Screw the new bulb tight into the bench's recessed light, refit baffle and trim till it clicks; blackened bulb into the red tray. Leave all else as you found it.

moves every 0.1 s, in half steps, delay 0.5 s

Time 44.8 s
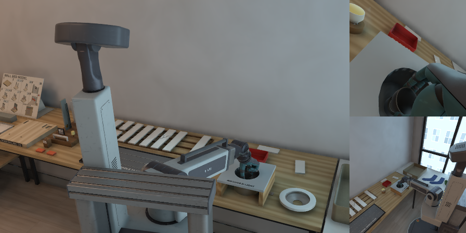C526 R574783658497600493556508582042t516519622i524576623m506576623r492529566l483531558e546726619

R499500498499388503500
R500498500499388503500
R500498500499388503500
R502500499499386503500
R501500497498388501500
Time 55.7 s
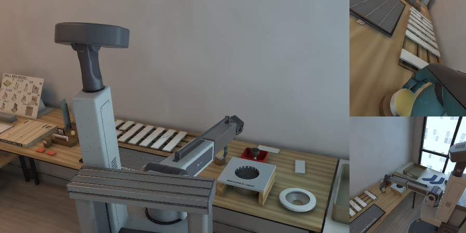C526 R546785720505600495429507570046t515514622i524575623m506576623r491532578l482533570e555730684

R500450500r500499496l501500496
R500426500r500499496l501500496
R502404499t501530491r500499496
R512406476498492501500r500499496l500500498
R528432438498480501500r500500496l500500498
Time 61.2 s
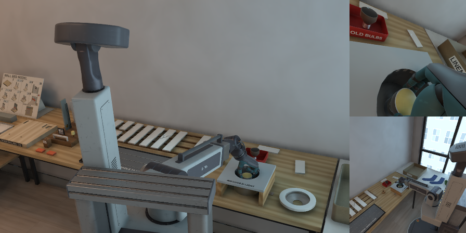C526 R574782658490599498598510519043t516517622i524574623m507575623r492528564l483530556e540725630

R499504496498618501500
R499504496499616503500
R499504496499612503500
R499504498499574503500
R499504498499532503500
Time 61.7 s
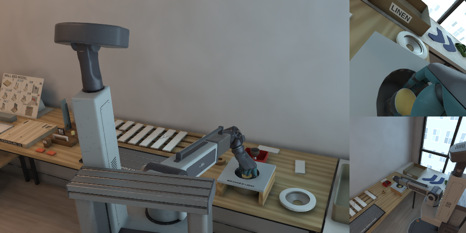C526 R575783658494599508564510424042t517517622i524574623m507575623r492528564l483530556e545726651

hold
hold
Rt501525493i499488498m499487496
Rt500510498i499495499m500495499r500500499
Rt500499500i500501500m501500500r500500501
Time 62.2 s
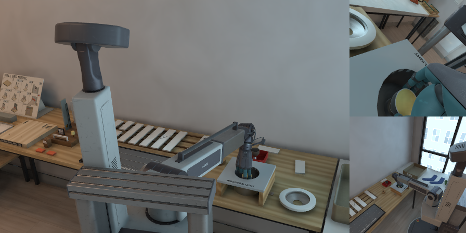C526 R574783657502599510476510403042t515517622i524574623m507575623r492528564l483530556e562727660

Rm500501500r499500500
R500504500500498500500i500501500m500501500r500500499
R502502499500490500500t500500499i500501500m500502500r500500499
R501502502497452499500t500498500i500503500m500503500
R502502506495412498500t500495500i500506500m500507500r500500503l500500502
R502502506495388498500t499495500i500507500m500510499r500501506l500500505
R501500504497382499500t499498500m500506499l499501510
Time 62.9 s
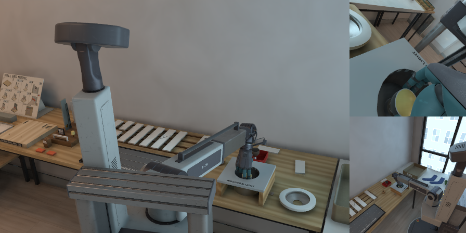C526 R574783657502600510473510404046t516514622i524575623m506576623r492528565l483530556e563727660

R500500500500382500500t499501500l500501507
R500500500502384499500t500502500r499502505
R503500501502384499500r499502505l500501502
R501500502502382499500t500501500r499501503l500501502
R500500500503382501500m501502501r500501503l500501502
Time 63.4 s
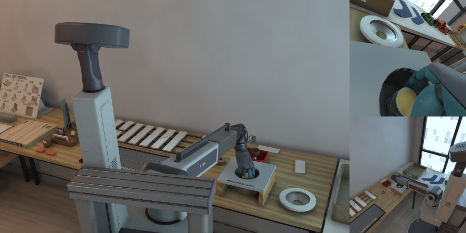C526 R574783658497600506537507407058t515509622i524582623m506583623r492529569l483530560e552728659

R500500500503384501500l500500504
R501500502503386501500r500500502l500501504
R501500502502388499500m500500499
R500500500502390499500m500499500
R502498499503394501500m500499500l500500501
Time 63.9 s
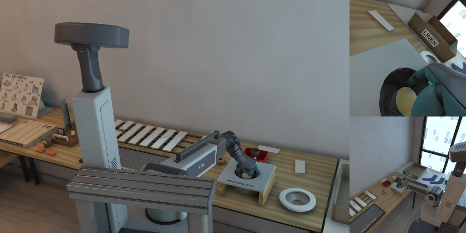C526 R574783658493600500599507487057t515511622i524583623m506583622r491531576l482532566e538727640

R502500499503392503500
R501500502503386503500
R501498502503382501500
R501498502503382501500
R500498500501384504500
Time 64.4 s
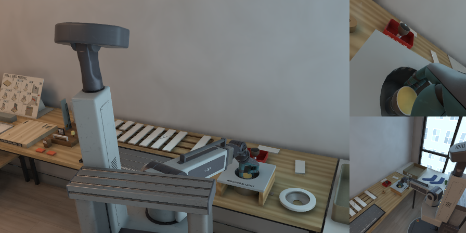C526 R573783658496600493563508577057t515512622i524583623m507584623r491531579l482533570e544726620

R502500499501384504500
R502500499501384502500
R502500499499384503500
R503498501499382503500
R503498501498382501500
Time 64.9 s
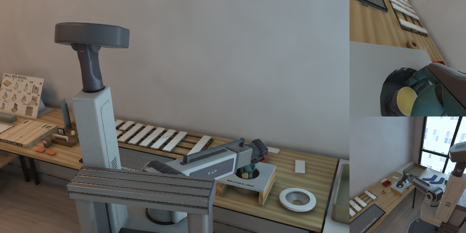C526 R573783658504600493467508594057t515512622i524583623m507583623r491531579l482532571e565727619

R503500501498384501500
R501500502498384501500
R501498502496416501500
R501498502496462501500
R500500500498492501500
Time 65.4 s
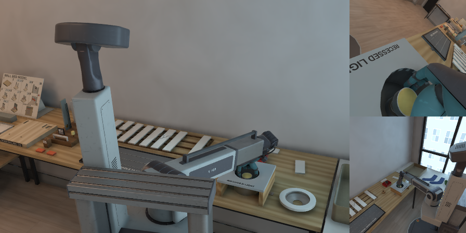C526 R574783657508600500402508517057t515512622i524583623m507583623r491531579l482532571e580727637

hold
Rt500501500i500499500m500499500
Rt500504500i500496500m500496500
Rt500505500i500495500m500495500
R501500502i500495500m500494500
